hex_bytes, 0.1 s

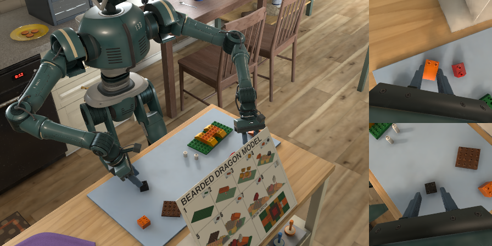R -212 1022 994, 41 90 14, 31 0 -95, 47. L 217 1058 1175, 8 90 -42, -98 -1 -21, 31. Base. Camera 1088, -3 62 79, 100 4 0

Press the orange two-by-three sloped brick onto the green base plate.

80080080080080080091D800800800800800800FFC800800800
